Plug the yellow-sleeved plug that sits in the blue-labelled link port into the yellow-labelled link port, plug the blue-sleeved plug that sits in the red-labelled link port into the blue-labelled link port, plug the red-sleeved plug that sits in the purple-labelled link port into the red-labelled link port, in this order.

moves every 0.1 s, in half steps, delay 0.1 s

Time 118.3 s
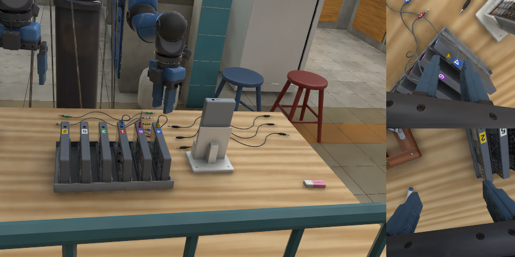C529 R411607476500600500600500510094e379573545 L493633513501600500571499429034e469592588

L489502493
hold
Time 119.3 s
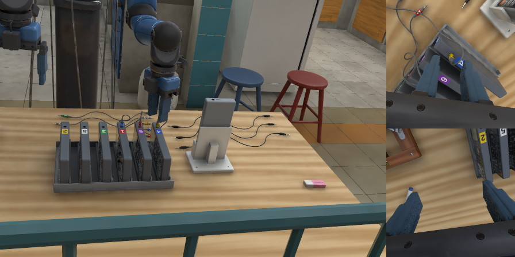C529 R411607476500600500600500510094e379573545 L492641512500600500569500428034e468592588

L500524500
L500512500
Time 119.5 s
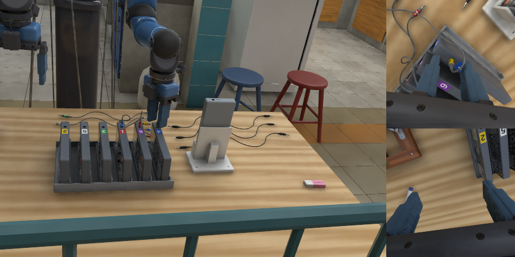C529 R411607476500600500600500510094e379573545 L492645512500600500569500428034e468593589

hold
hold
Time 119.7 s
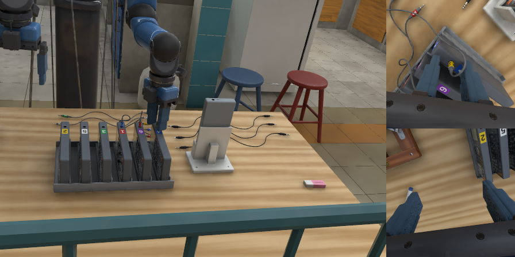C529 R411607476500600500600500510094e379573545 L492646512500600500569500428034e468593589

L501498502500500500466
hold
L498500501
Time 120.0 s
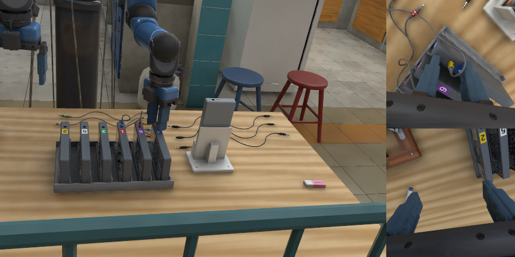C529 R411607476500600500600500510094e379573545 L492646512500600500569500428034e468593589

hold
hold
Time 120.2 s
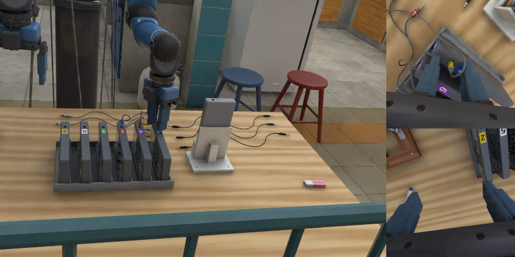C529 R411607476500600500600500510094e379573545 L492646512500600500569500428034e468593589

hold
hold
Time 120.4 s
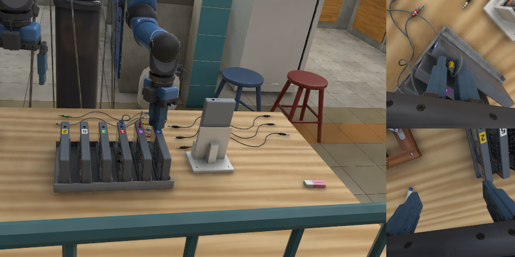C529 R411607476500600500600500510094e379573545 L491646512500600500569500428010e468593589

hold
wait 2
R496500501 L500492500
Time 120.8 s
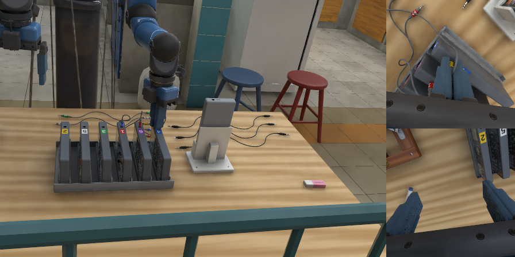C529 R411607476500600500600500510094e379573545 L492646512500600500569500428007e468593589

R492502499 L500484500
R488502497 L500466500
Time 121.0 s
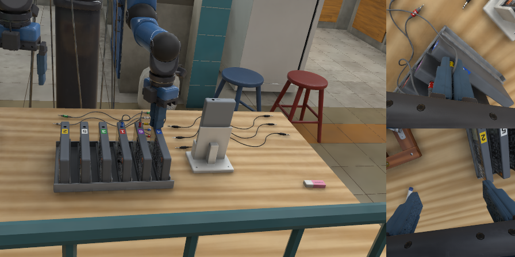C529 R411608476500600500600500510094e379573545 L492646512500600500569500428007e468593589

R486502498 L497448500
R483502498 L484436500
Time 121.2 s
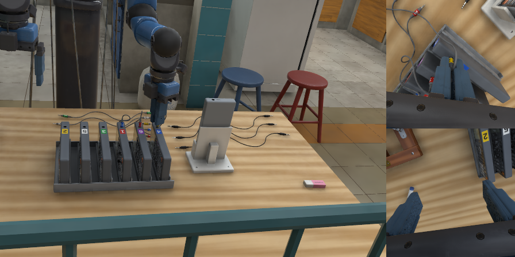C529 R409608475500600500600500510094e379573545 L492642512500600500569500428009e468593589

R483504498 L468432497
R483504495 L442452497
